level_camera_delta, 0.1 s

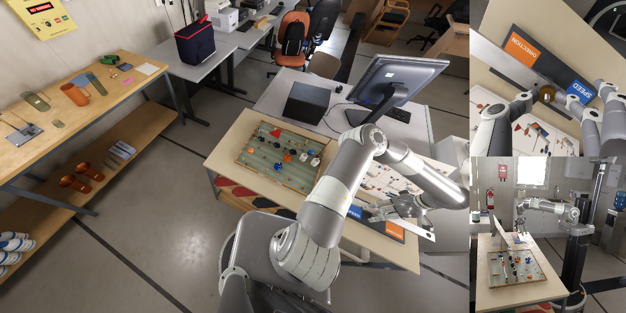R 762 823 186, 0 100 0, -100 0 -6, 29, tips 0 -28 176, 30 95 176, 0 24 178, -30 95 176. Base. Camera 924, 0 85 53, 100 0 0

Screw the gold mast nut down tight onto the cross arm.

R500499500500501500485t500507498i500500500m500488496r500500500
